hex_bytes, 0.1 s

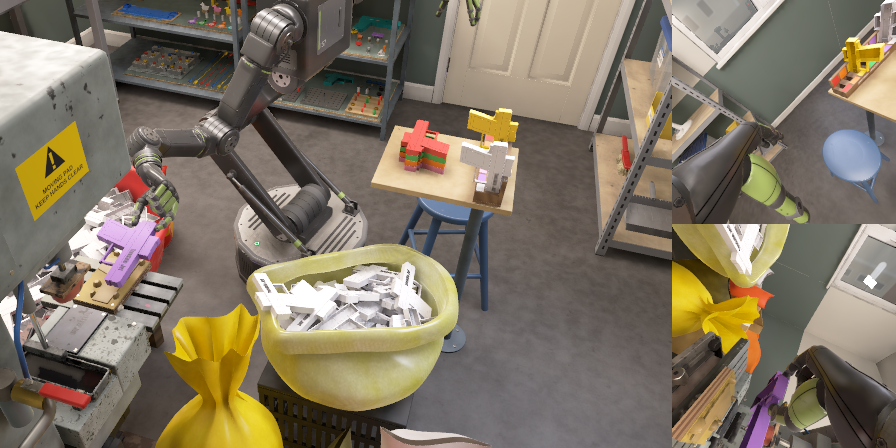R -376 864 993, -27 30 -91, 96 0 -29, 24, tips 16 20 124, 15 73 125, 6 45 62, -10 42 56, -22 42 51. L 413 712 1863, 0 100 0, -88 0 48, 96, tips 15 12 123, 21 -106 124, 4 -106 125, -13 -107 122, -28 -104 102. Base. Camera 975, 3 65 76, 100 -4 0

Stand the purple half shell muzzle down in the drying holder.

7A49447CA7D58A97D7E6F800800800800800800800800800800800800800800800800800800800800800000800800800800800800800800800800800800800800800800800800
